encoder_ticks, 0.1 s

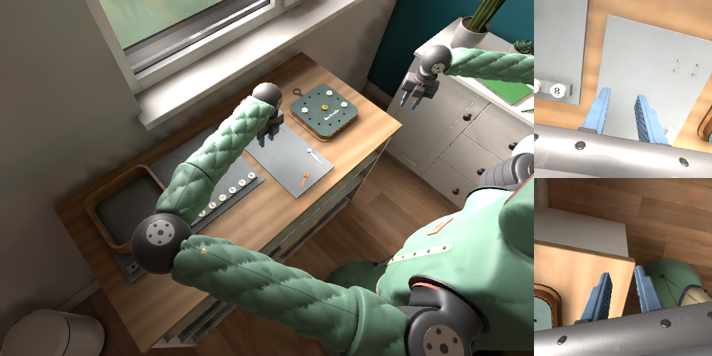R joints 100 99 -99 136 -90 92 108, 455 -512 90, 0 0 -100, -94 -34 0, 30. L joints 100 28 -101 105 -83 81 70, 726 -9 97, 0 0 -100, -9 -100 0, 33. Torso joints 527. Base. Camera 303 452 968, 32 -36 -88, -73 -69 1
3191,3169,926,3595,1021,3093,3274,30,3191,2367,895,3242,1101,2970,2848,33,527,0,0,2048

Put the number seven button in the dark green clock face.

3190,3169,925,3594,1021,3093,3273,30,3199,2444,882,3280,1096,2971,2810,33,528,0,0,2048
